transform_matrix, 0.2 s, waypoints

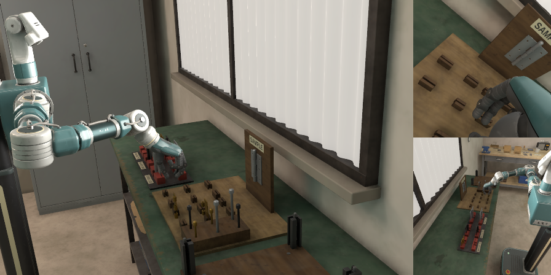R 461 -340 913, 1 0 -100, 100 0 1, 17, tips 15 31 124, 24 63 125, 6 63 125, -10 40 66, -21 39 60. Base. Camera 187 -1647 1490, 28 90 -33, 95 -31 -6
matrix: 0.000 1.000 0.007 0.461 1.000 0.000 -0.001 -0.340 -0.001 0.007 -1.000 0.913; gripper: 0.017; thumb: 0.015 0.031 0.124; index: 0.024 0.063 0.125; middle: 0.006 0.063 0.125; ring: -0.010 0.040 0.066; little: -0.021 0.039 0.060
base: 0.000 0.000 0.000

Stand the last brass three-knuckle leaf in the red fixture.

matrix: 0.000 1.000 0.000 0.455 1.000 0.000 -0.003 -0.382 -0.003 0.000 -1.000 0.900; thumb: 0.015 0.030 0.124; little: -0.021 0.039 0.059
